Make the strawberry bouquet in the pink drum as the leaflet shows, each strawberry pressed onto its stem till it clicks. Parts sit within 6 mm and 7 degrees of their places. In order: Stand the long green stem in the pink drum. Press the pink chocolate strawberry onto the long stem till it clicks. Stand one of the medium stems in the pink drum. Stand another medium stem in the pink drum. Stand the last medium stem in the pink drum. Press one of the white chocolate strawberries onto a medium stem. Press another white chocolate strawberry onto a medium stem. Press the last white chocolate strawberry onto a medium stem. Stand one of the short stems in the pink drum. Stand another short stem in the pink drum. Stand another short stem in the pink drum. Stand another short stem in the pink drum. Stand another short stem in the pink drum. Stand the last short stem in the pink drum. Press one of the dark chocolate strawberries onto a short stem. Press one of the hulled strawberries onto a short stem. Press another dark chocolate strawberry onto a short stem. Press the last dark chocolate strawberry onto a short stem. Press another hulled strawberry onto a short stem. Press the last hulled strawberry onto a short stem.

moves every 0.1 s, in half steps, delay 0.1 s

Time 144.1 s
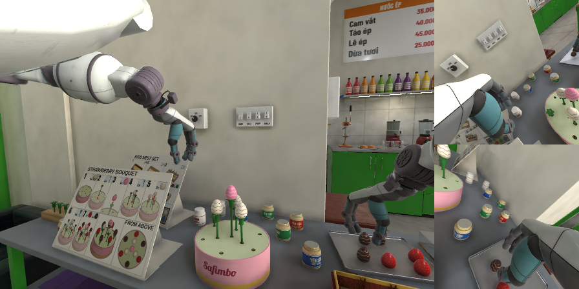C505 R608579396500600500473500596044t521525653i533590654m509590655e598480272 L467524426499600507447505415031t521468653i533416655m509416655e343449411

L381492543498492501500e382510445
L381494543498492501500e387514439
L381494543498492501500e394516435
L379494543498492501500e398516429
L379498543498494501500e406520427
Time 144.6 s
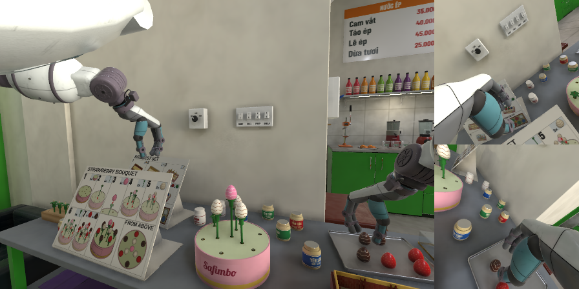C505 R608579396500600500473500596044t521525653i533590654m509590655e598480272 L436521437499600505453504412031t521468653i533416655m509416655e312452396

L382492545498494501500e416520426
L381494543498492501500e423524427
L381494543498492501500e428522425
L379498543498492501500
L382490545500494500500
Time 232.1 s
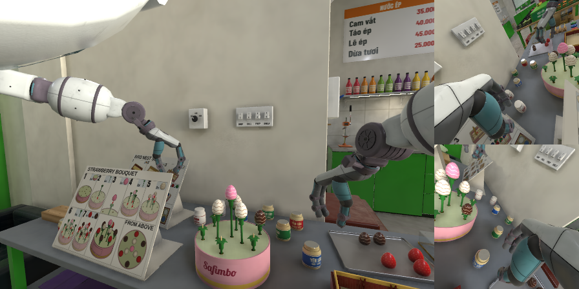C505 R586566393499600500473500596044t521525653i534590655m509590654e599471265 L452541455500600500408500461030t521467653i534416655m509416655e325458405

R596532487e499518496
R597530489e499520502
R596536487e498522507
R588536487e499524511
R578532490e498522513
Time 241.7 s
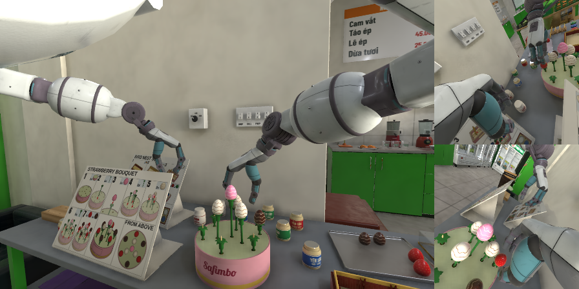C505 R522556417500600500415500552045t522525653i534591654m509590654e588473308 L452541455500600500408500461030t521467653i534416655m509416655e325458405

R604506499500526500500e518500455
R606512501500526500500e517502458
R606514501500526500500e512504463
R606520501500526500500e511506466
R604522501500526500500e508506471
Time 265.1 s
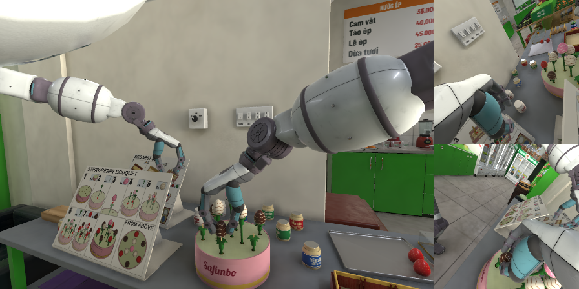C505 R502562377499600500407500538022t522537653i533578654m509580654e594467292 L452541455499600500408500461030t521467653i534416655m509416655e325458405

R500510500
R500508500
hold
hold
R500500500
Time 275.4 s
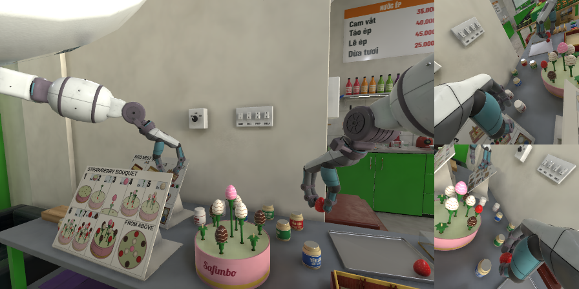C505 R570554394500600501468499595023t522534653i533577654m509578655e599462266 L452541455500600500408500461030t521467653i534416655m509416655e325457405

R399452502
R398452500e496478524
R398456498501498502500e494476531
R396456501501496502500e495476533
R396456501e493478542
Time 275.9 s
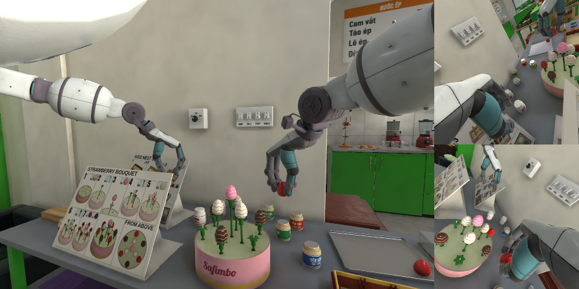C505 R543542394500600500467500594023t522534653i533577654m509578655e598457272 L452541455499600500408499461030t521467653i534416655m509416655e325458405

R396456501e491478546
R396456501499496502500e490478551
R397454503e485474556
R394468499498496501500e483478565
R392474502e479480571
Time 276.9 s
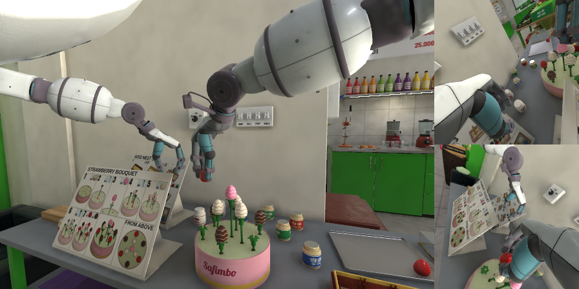C505 R491534395500600500462500593023t522534653i534577654m509578655e589451304 L452542455499600500408499461030t521467653i534417655m509416655e325458405

R498602499501498502500e495558518
R499588498e497554511
R500568500e498546507
R500550500e497534505
R501524502
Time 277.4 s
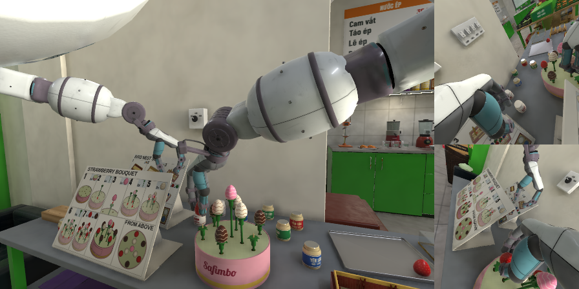C505 R488557395499600500461500592023t522534653i533577655m509578654e588466310 L452541455499600500408499461030t521467653i534417655m509416655e325458405

R502508499t500510498i500497499m500493497
hold
hold
R500502500
R502504501
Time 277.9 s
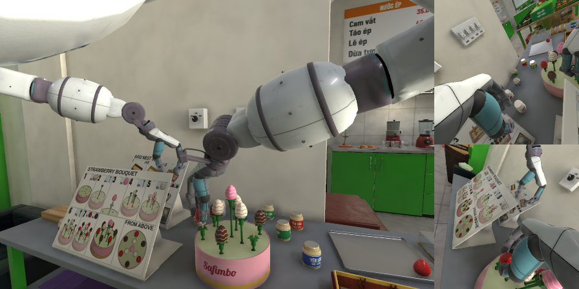C505 R488560395499600500461500592023t521533653i534577654m509578654e587468310 L452541455499600500408500461030t521467653i534417655m509416655e325458405

R505504503
R507504502
R505504503
R502508501
R500510500
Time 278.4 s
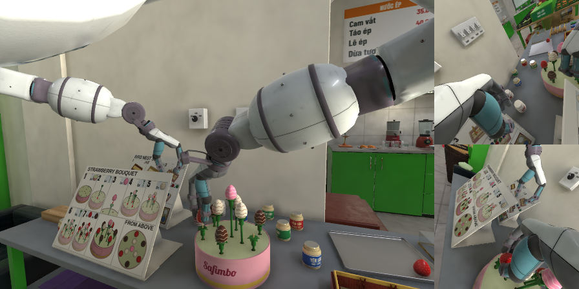C505 R489561396499600500461500592023t521533653i534577654m509578654e588468310 L452541455499600500408499461030t521467653i534417655m509416655e325458405

R499510498
R500508500
R500510500
R500510500
R500510500
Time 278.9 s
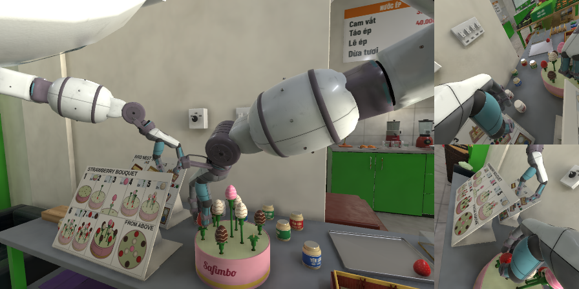C505 R489564396499600500461500592023t521533653i534577654m509578654e588470310 L452541455499600500408500461030t521467653i534417655m509416655e325458405

R500510500
R500510500
R500510500
R500510500
R500512500t500513497m500493497
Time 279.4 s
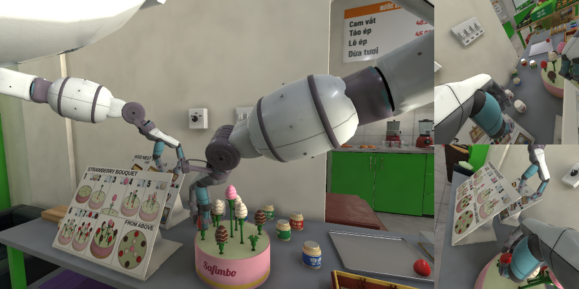C505 R489566396499600500461499592023t521533653i534577654m509578654e587472310 L452541455500600500408500461030t521467653i534417655m509416655e325458405

R502514499t500515496i499496499m500492497
R502518499t500516496i499495499
R502520499m499491497
R501500502500500500500t501515496i499494498m499493498 L501502502
R502498501
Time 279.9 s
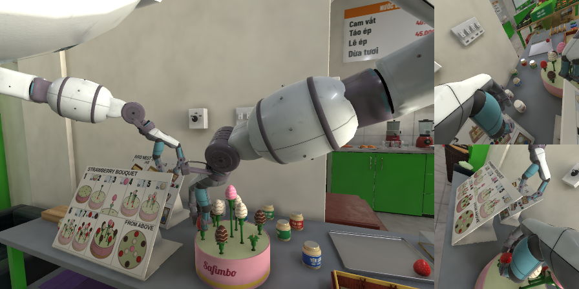C505 R489567396499600501461499592022t521534653i534576654m509578653e587473310 L452541455499600500408500461030t521467653i534417655m509416655e325458405

hold
hold
hold
hold
R502502499t501512497i499495498
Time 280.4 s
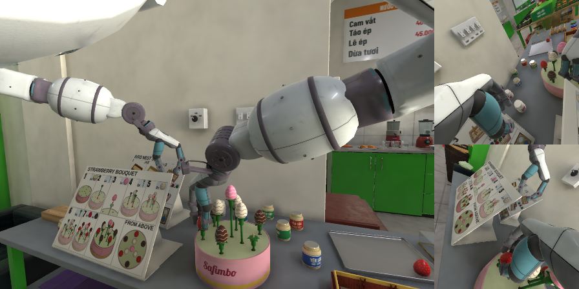C505 R489567396499600501461499592022t521535653i534577654m508578654e587473310 L452542455500600500408500461030t521467653i534417655m509416655e325458405

R502504499t500504499i500498499m500497499
Rt500499500i500501500m500501500
hold
Ri500501500m500501500
R500502500t500499500i500501500m500501500
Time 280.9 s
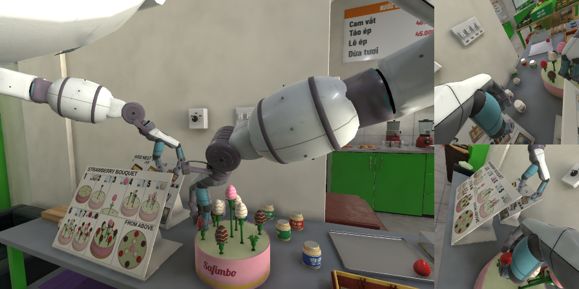C505 R490567396499600501461499592025t521533653i534578654m508579654e587473310 L452542455500600500408500461030t521467653i534417655m509416655e325458405

R500492500t500498500i500503500m500503500
R500480500t500494500i500509500m500508500
R500466500499500498500t500491500i500512500m500511500
R500458500t500494500i500509500m500508500
R499442498t500498500m501503500e503458495
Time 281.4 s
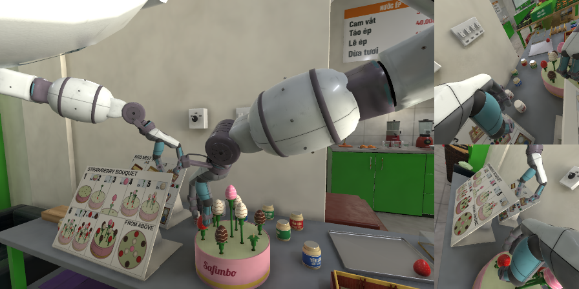C505 R490562396500600501461499592042t521526653i534588654m508589654e588470309 L452542455500600500408500461030t521467653i534416655m509416655e325458405

R502428499500502500500e504448493
R508410500500508500500e506444484
R520406496498516501500e509448473
R549412496498522501500e514452454
R573432493498524501500e521466436
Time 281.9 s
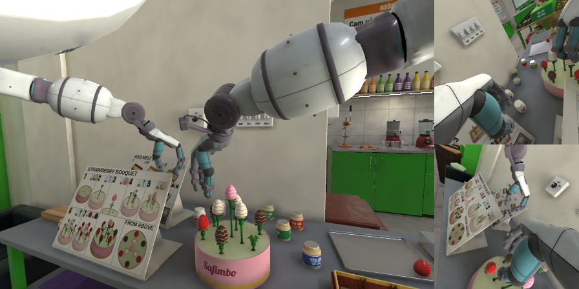C505 R492540396500600501469499595045t521525653i534590654m509590654e589458305 L452541455500600500408500461030t521467653i534417655m509416655e325458405

R595460491500524500500e525486422
R605480490500524500500e524496418
R609502489498524499500e521508423
R608510492499524498500e517512429
R606516492499524498500e515512431
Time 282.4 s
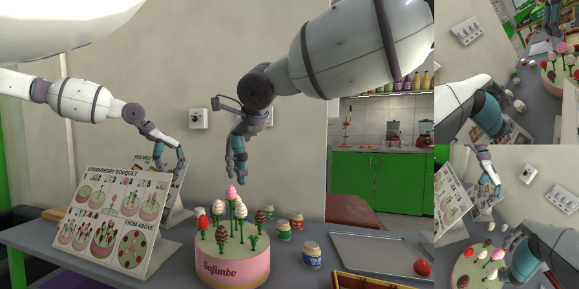C505 R518533393499600500490500600045t521525653i534590654m509590654e596455285 L452542455500600500408500461030t521467653i534417655m509416655e325458405

R605522490499526498500e513516436
R607522490499526498500e508516441
R605522490500524500500e506512442
R607524490500524500500e504512449
R605522490499524498500e504512455
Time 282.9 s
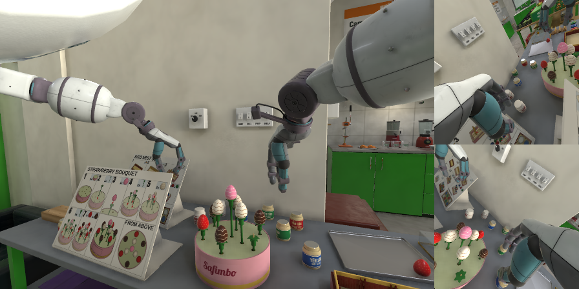C505 R546539390499600500513500599045t521525653i534590654m509590654e598458268 L452541455500600500408500461030t521467653i534417655m509416655e325457404

R605522490499524498500e502514458
R605520490499524498500e502512462
R605520490500524500500e501508466
R605524488500524500500e500512471
R605520490501526498500e500506477
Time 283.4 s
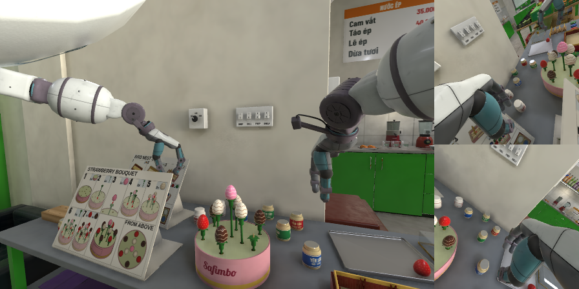C505 R574545387499600500534501594045t521525653i534590654m509590654e599461258 L452542455499600500408499461030t521467653i534417655m509416655e325458405

R605522488499526498500
R605524490499524498500
R606520492501524498500
R605524490501524498500
R603528489500524500500e500502500
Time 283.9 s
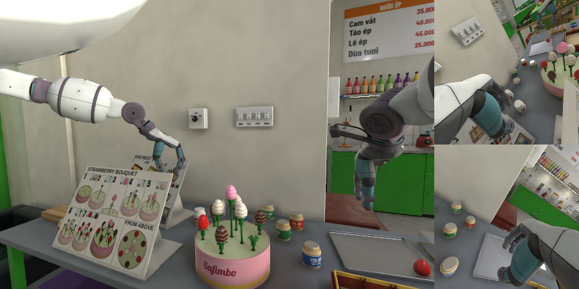C505 R602550385499600500555500584045t521525653i534590654m509590654e599464253 L452542455500600500408500461030t521467653i534417655m509416655e325458405

R601534490500524500500e500502508
R598542493499524498500e501506516
R588560493499524498500e501514525
R577570494501524498500e501518531
R561578495501522498500e500520535
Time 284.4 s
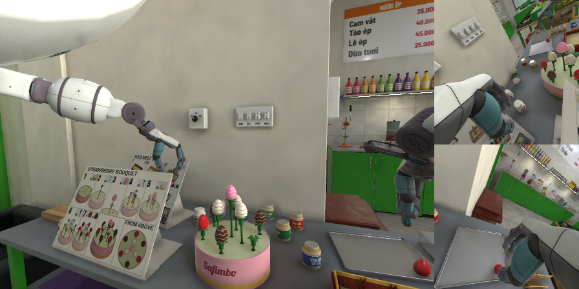C505 R627562382499600500572501570045t521525653i534590654m509590654e599466256 L452542455499600500408499461030t521467653i534417655m509416655e325458405

R541582497499518498500
R520572498499510498500
R506556500
R502530499
hold
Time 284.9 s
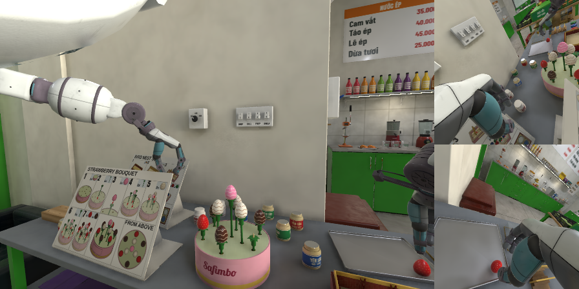C505 R636579381500600500579501562045t521525653i534590654m509590654e599471264 L452542455499600500408499461030t521467653i534417655m509416655e325458405

hold
hold
R498502501
hold
hold
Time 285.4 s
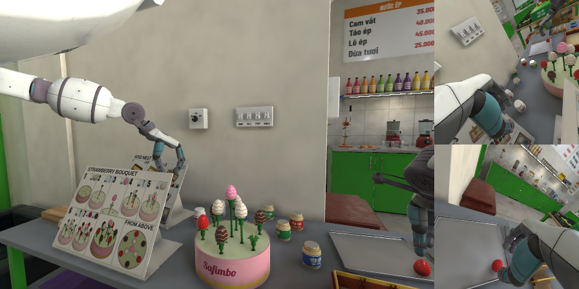C505 R635580381500600500579500562045t521525653i534590654m509590654e599472265 L452542455499600500408500461030t521467653i534417655m509416655e325458405

R498502501
hold
hold
hold
R499516498
R501534496
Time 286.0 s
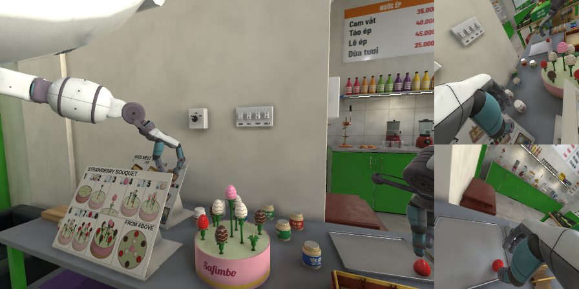C505 R635580381500600500579500562045t521525653i534590654m509590654e599472265 L452542455500600500408500461030t521467653i534417655m509416655e325458405

R501550496e499512517
R501550498
R500544500
R500534500t500502500i500499500m500499500
R500520500t500505500i500496500m500495500
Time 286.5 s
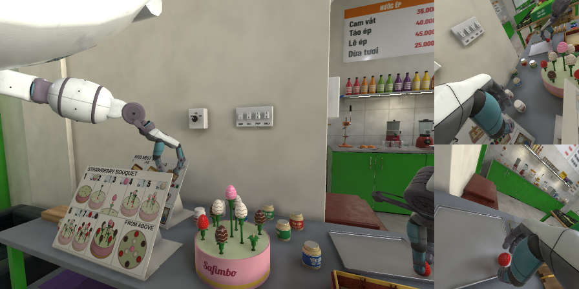C505 R635592380500600500579500562045t521525653i534590654m509590654e598476269 L452542455499600500408499461030t521467653i534417655m509416655e325458405

R499512498t500505500
Rt500504500i500496500m500495500
R500500500501500502500t500503500i500496500m500495500
R500500500t500503500i500496500
R500500500t500503500i500496500m500495500
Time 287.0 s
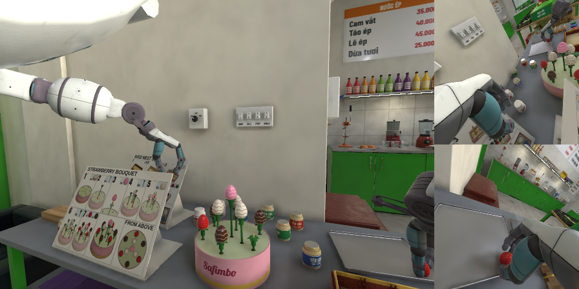C505 R635594380499600500579500562032t521531653i534585654m509583654e598477270 L452542455499600500408500461030t521467653i534417655m509416655e325458405

Rt500503500i500496500m500495500
Rt500504500i500496500m500495500
Rt500499500i500496500m500501500
Ri500496500
Ri500496501
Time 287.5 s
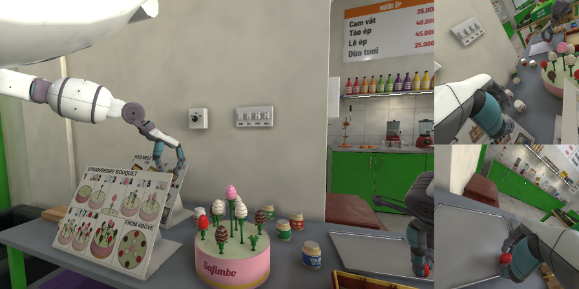C505 R635594380499600500579500562027t522532653i534579654m509580655e598477270 L452542455499600500408500461030t521467653i534417655m509416655e325458405

Rt500501500i500501500m500499500
Rt500506499i499499499m500497499
Rt501509499i499498499m499495499
hold
R502498499t501508498i500496499
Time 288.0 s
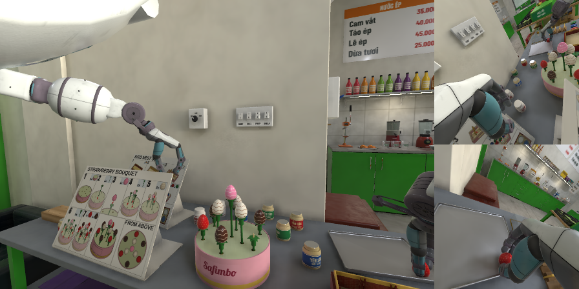C505 R635594380499600500579500562025t522534653i533578655m509580654e598477270 L452542455499600500408499461030t521467653i534417655m509416655e325458405

Rt500509498i499495498m500495498
Rt500510497
Rt500511498i499494499m500494498
hold
R500494500t501512497i499493498m500494498
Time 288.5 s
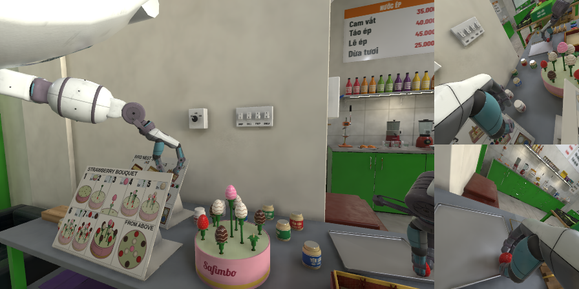C505 R636594380499600500579500562022t521535653i533577654m509579654e598477270 L452542455499600500408500461030t521467653i534417655m509416655e325458405

R500482500t501513497i499493498m500493498
R485468500i499493498
R458460500t501514497
R431458499i499493498e502480479
R411458501t501515496m499492497e501482483
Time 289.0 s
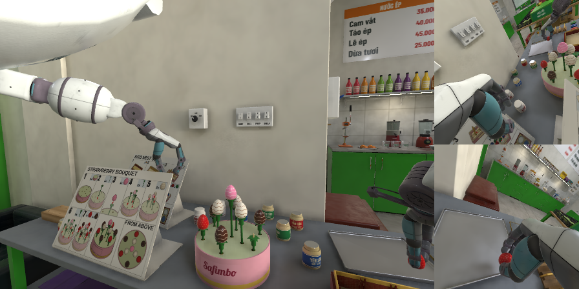C505 R628586380500600500579500562021t521535653i533576655m509578655e599474265 L452542455499600500408499461030t521467653i534417655m509416655e325458405

R397462503t502516496i499492498e501486487
R392470502e501492496
R392470502i499491497e501494498
R392470500m500492497e501496502
R390470501e499496513
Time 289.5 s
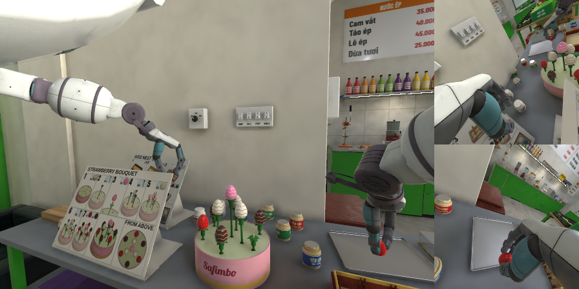C505 R603578381500600501579500562021t521535653i534576655m508578654e599472263 L452542455499600500408499461030t521467653i534416655m509416655e325458405

R390470502e498494523
R390474503e500496527
R390472502e497498534
R390472503e497498540
R390470503e495496547
